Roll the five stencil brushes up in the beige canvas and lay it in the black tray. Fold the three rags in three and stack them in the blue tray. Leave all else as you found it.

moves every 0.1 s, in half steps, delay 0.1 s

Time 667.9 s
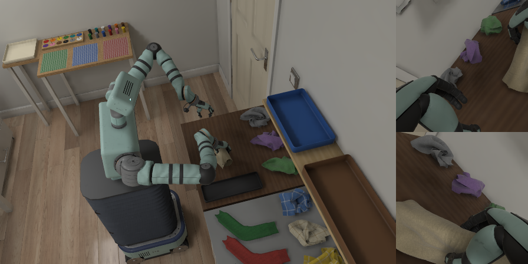C550 R502863511500600499598500519026t513520605i518560605m503557605e481796435 L481840561500600500400500494037t513485604i517436605m503436605e417763613

hold
hold
hold
hold
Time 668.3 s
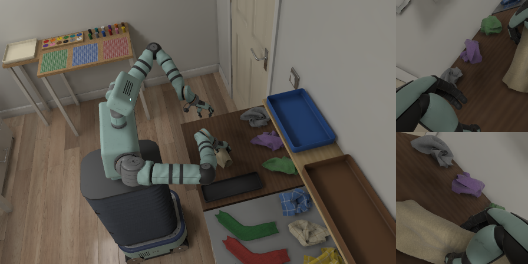C550 R502863511500600499598500519026t513520605i518560605m503557605e481796435 L481840561500600500400500494037t513485604i517436605m503436605e417763613

hold
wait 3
R498506500
R498518500
R498520500
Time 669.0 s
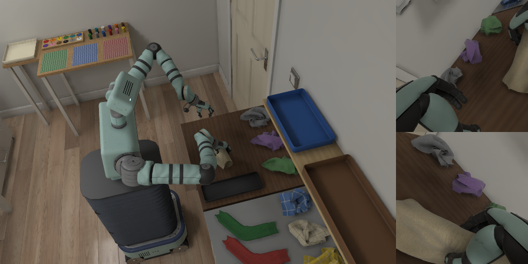C550 R502865511500600499598500519026t513520605i518560605m503557605e481797435 L481840561500600500400500494037t513485604i517436605m503436605e417763613

R498518502502498500500
R496518501
R496516499
R498514500
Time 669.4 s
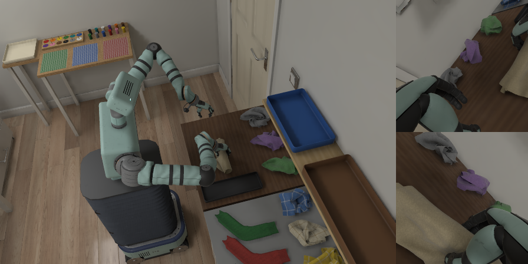C550 R502869512500600500598500520026t513520605i518560605m503557605e481800436 L481840561500600500400500494037t513485604i517436605m503436605e417763613

R498512500500498500500
R498510500
R498510500
R498508498500498498500
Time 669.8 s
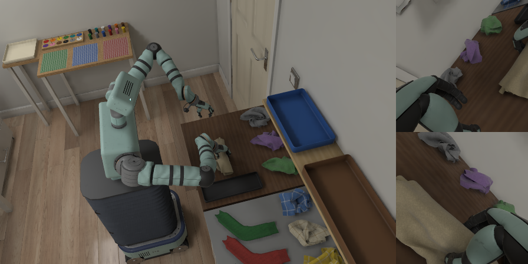C550 R502872512500600500598500521026t513520605i518559605m503557605e480802436 L481840561500600500400500494037t513485604i517436605m503436605e417763613

R498506498
R498506500
R498504500500498500500
hold
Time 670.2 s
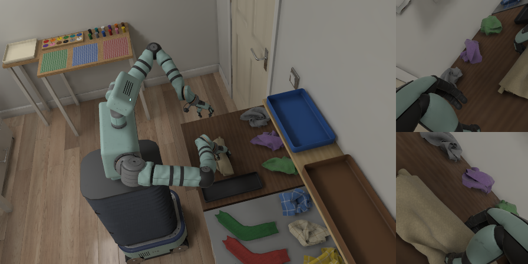C550 R502875512500600500597500522026t513520605i518559605m503557605e480804436 L481840561500600500400500494037t513485604i517436605m503436605e417763613

R498498498
hold
hold
hold
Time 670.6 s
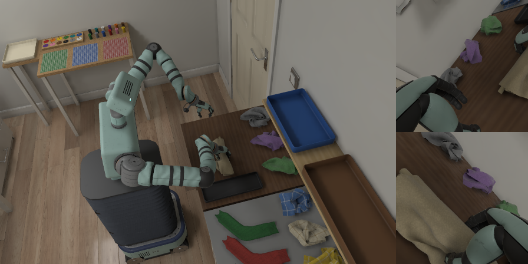C550 R502875512500600500597500523025t513520605i518559605m503557605e480804436 L481840561500600500400500494037t513485604i517436605m503436605e417763613

hold
hold
hold
hold
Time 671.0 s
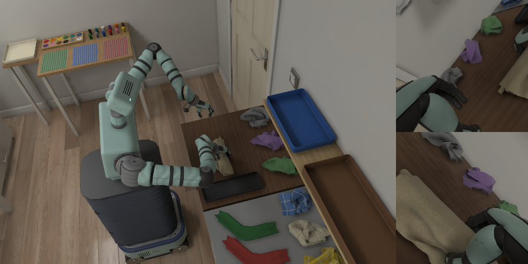C550 R502875512500600500597500523025t513520605i518559605m503557605e480804436 L481840561500600500400500494037t513485604i517436605m503436605e417763613

hold
L508502499497514493500
L516506498492528487500
L518508499490530484500
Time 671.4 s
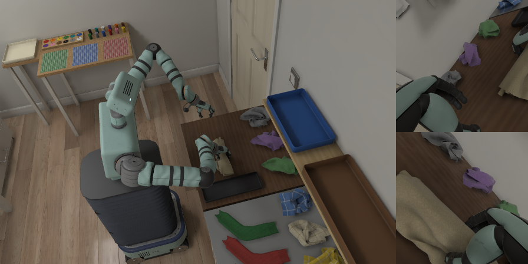C550 R502875512500600500597500523025t513520605i518559605m503557605e480804436 L483841561503600498400503502037t513485604i517436605m503436605e416764614

L518510499490530484500
L518510499490530482500
L516510498490530482500
L517512496490532484500
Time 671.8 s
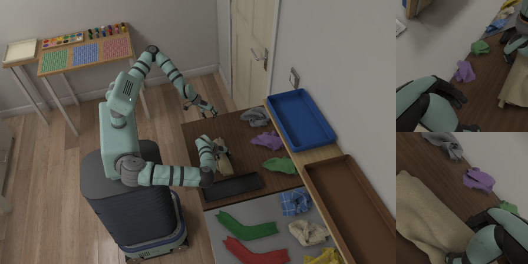C550 R502875512500600500597500523025t513521605i518559605m503557605e480804436 L488844560515598487405518527037t513485604i517436605m503436605e412771618

L517512496488530484500
L515512496488530484500
L515514496490530484500
L513514496490530482500
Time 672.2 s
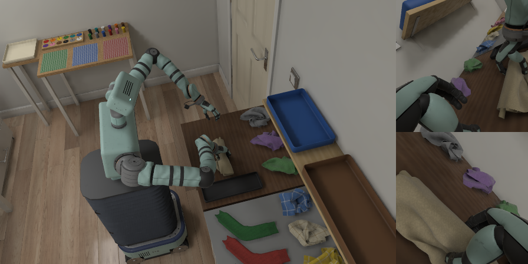C550 R502875512500600500597500523025t513521605i518559605m503557605e480804436 L492848559521595475417531546037t513485604i517436605m503436605e413776618

L513514496490530482500
L511516494490530484500
L509516493490530484500
L509516493490530484500
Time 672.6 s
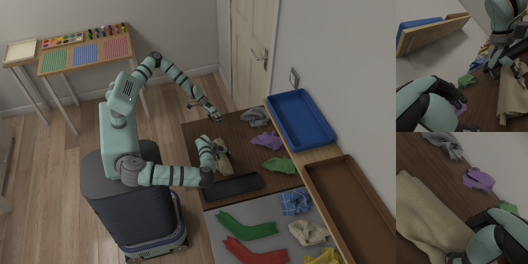C550 R502875512500600500597500523025t513521605i518559605m503557605e480804436 L495851558525590465432543559037t513485604i517436605m503436605e415781618

L509516493490530484500
L507518493490530484500
L505518491490530484500
L503516490490530484500
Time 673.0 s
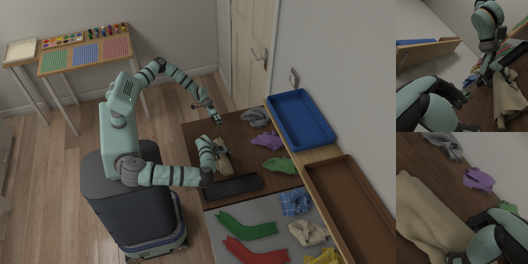C550 R502875512500600500597500523025t513521605i518559605m503557605e480804436 L497856557526583450456556570037t513485604i517436605m503436605e421791614

L503516490490530486500
L503520490491524491500
L501522490493518495500
L500524488492514497500
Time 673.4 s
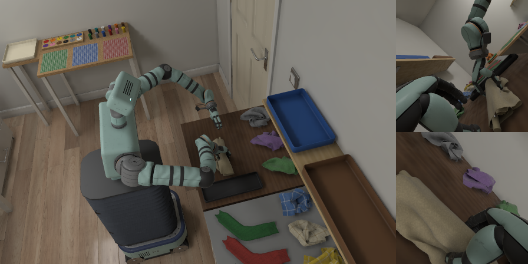C550 R502875512500600500597500523025t513521605i518559605m503557605e480804436 L498861555521577440474564573037t513485604i517436605m503436605e427799609

L502526488492514497500
L502526488492514499500
L502524486492514499500
L502520486494514497500
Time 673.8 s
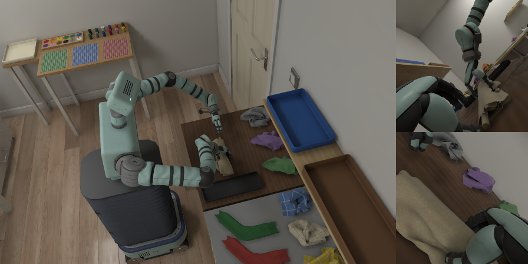C550 R502875512500600500597500523025t513521605i518559605m503557605e480804436 L498867553516573434481568571037t513485604i517436605m503436605e431806604

L502514486494512497500
L502508484496508497500
L502504484
L500502484
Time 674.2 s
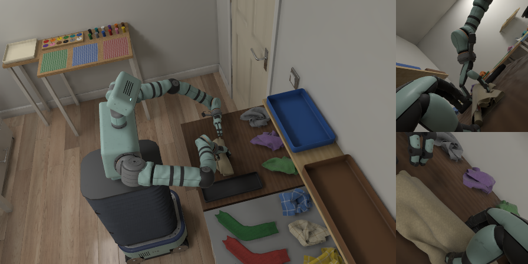C550 R502875512500600500597500523025t513521605i518559605m503557605e480804436 L499870549512570430488571570037t513485604i517436605m503436605e435813595

L498500484
L500496488
hold
L498496498
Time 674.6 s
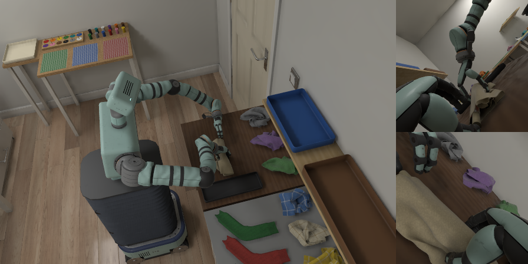C550 R502875512500600500597500523025t513521605i518559605m503557605e480804436 L499871547512571430488571570037t513485604i517436605m503436605e436813594

hold
hold
hold
L496494497
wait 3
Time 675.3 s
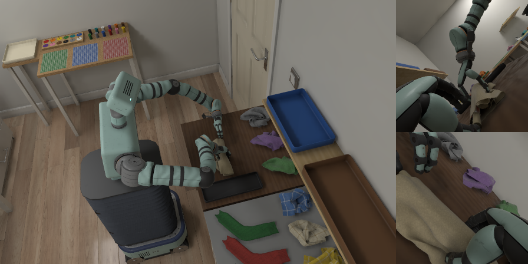C550 R502875512500600500597500523025t513521605i518559605m503557605e480804436 L499871547512571430488571570037t513485604i517436605m503436605e436813595

L497496492
L498496486
L498496486
L498496486
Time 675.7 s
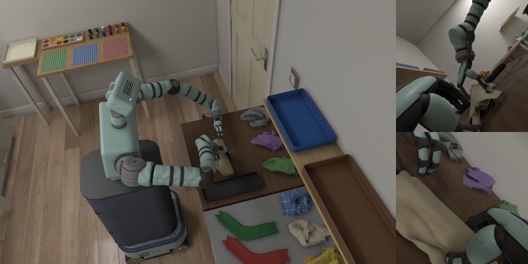C550 R502875512500600500597500523025t513521605i518559605m503557605e480804436 L499871546512571430488571570037t513485604i517436605m503436605e436813595

L500496486
L500496484
L500496484
L498496486
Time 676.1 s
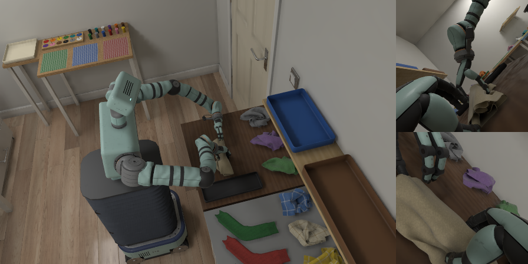C550 R502875512500600500597500523025t513521605i518559605m503557605e480804436 L500871542512571430488571570037t513485604i517436605m503436605e436813594

hold
hold
hold
L499496494
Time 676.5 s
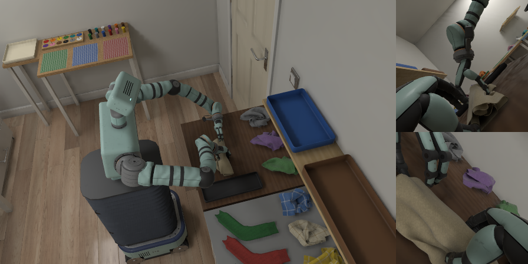C550 R502875512500600500597500523025t513521605i518559605m503557605e480804436 L500871541512571430488571570037t513485604i517436605m503436605e436813594

L502496488
L502496486
L500496486
L500496484
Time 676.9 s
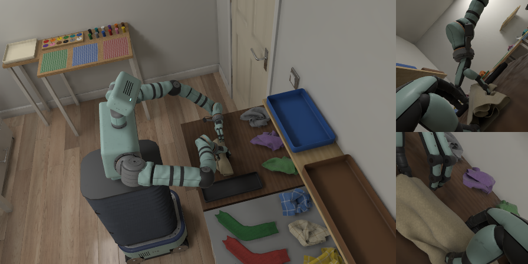C550 R502875512500600500597500523025t513521605i518559605m503557605e480804436 L501871539512571430488571570037t513485604i517436605m503436605e437813593

L500496486
L500496486
L500496488
L499496492
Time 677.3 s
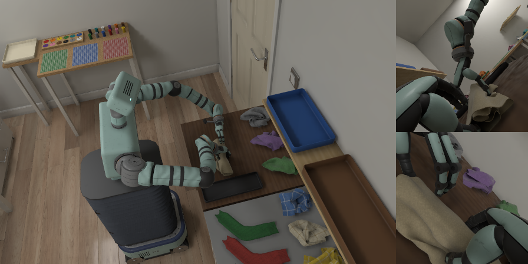C550 R502875512500600500597500523025t513521605i518559605m503557605e480804436 L501871536512571430488571570037t513485604i517436605m503436605e438813592

hold
hold
hold
hold
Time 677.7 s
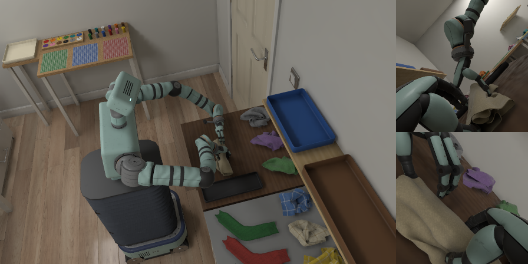C550 R502875512500600500597500523025t513521605i518559605m503557605e480804436 L501870536512571430488571570037t513485604i517436605m503436605e438813592

hold
L495496505
L494496511
L494496515
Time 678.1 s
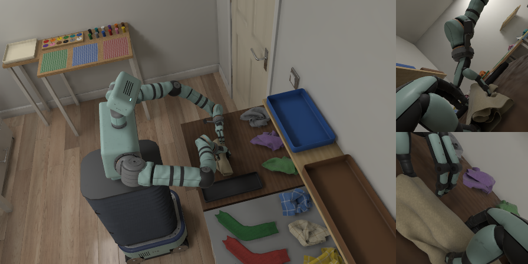C550 R502875512500600500597500523025t513521605i518559605m503557605e480804436 L501870537512571430488571570037t513485604i517436605m503436605e438813592

L493496519
L493496521
L493496521
L493494523
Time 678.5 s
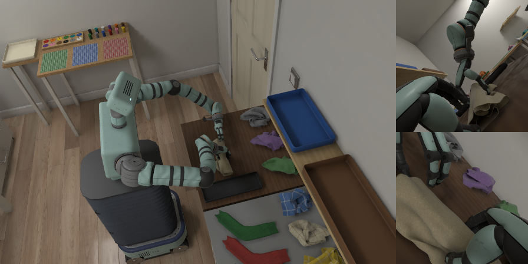C550 R502875512500600500597500523025t513521605i518559605m503557605e480804436 L500870542512571430488571570037t513485604i517436605m503436605e436813594

L490492527
L490492529
L491488531
L491486535
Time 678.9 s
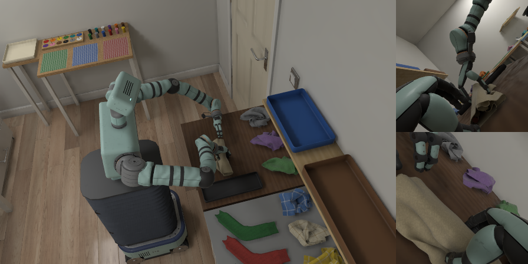C550 R502875512500600500597500523025t513521605i518559605m503557605e480804436 L499869549512571430488571570037t513485604i517436605m503436605e435812597

L491486535
L493490521
L495494505
hold
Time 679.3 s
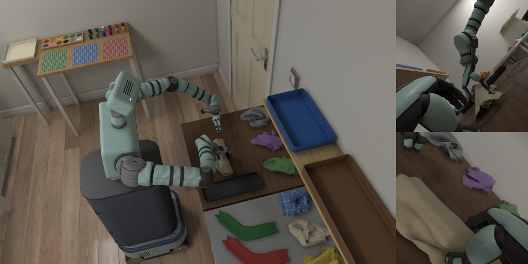C550 R502875512500600500597500523025t513521605i518559605m503557605e480804436 L498868554512571430488571570037t513485604i517436605m503436605e433811599

hold
Rt500503499i500498500m500499500
Rt501509498i499494499m500497499
R498498498t501516496i499490498m501495499
Rt502519494i499488497m501493498
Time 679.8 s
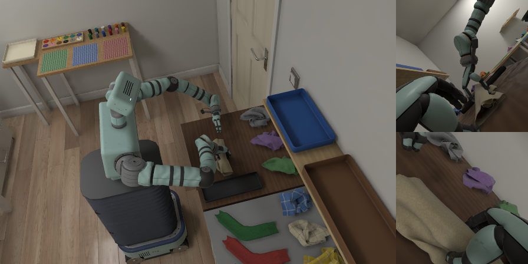C550 R502875512500600500597500523020t513523604i518557605m503555605e480804436 L498868554512571430488571570037t513485604i517436605m503436605e433811599

Rt501516494i500490497
Rt501513495i500491497m500495498
Rm500497499
hold
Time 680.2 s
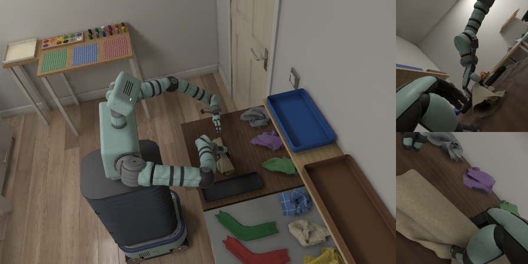C550 R502875512500600500597500523005t513533601i518551604m504550603e480804436 L498868554512571430488571570037t513485604i517436605m503436605e433811599

Rm500497500
Rt502510497i500492498
Rm500497499
Ri499491498
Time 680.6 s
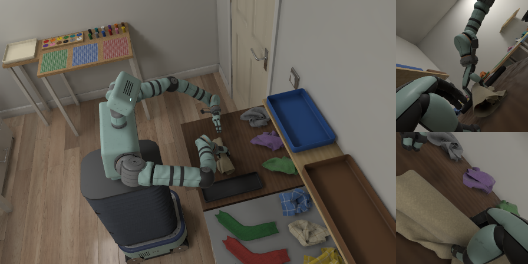C550 R502875512500600500597500523003t513534602i518551604m504549604e480804436 L498868554512571430488571570037t513485604i517436605m503436605e433811599

Rt502510497m500497499
Ri499491497
Rt502511496m500497499
Ri500490497m500497499
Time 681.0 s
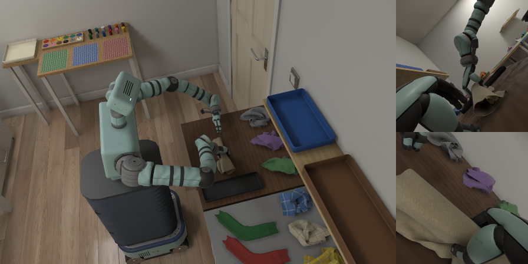C550 R502875512500600500597500523001t513535602i517550604m504547604e480804436 L498868554512571430488571570037t513485604i517436605m503436605e433811599

hold
R498492500
R498488500
R498486498t502511496m500498499
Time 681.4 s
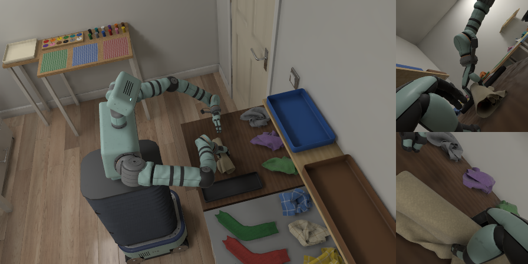C550 R502874512500600500597500523000t513535602i518549604m504546603e480804436 L498868554512571430488571570037t513485604i517436605m503436605e433811599

R498486498e504488503
R498486498
R498486500
Ri499490497
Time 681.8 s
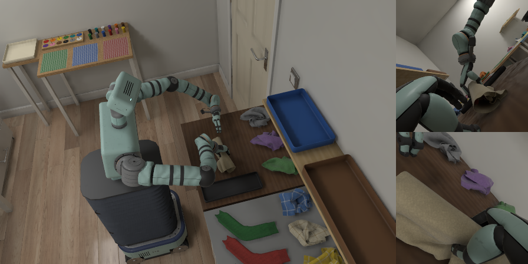C550 R502872512500600500597500523000t513535602i518549604m504546603e481802436 L498868554512571430488571570037t513485604i517436605m503436605e433811599

hold
hold
hold
R499494496500494500500t502512495
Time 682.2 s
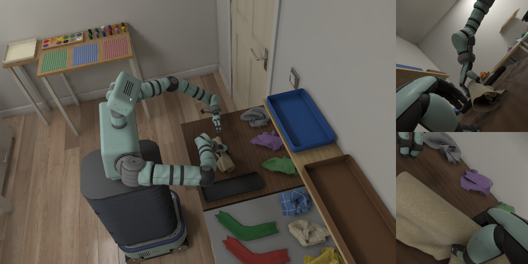C550 R502872512500600500597500523000t513535602i518549604m504546603e481801436 L498868554512571430488571570037t513485604i517436605m503436605e433811599

R499490494500486500500
R501488494500482500500
R499490494500482500500
R499490492500484500500
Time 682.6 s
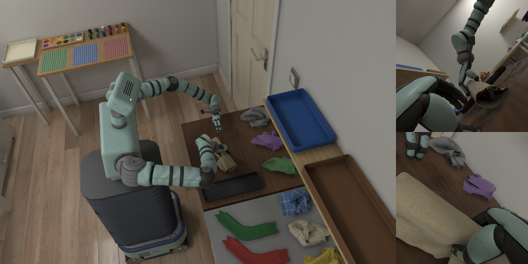C550 R502870511500600499594500534000t513535602i518549604m504546603e481800433 L498868554512571430488571570037t513485604i517436605m503436605e433811599

R499492492502484500500
R501492492502484500500
R501492492500482500500
R499492492500478500500
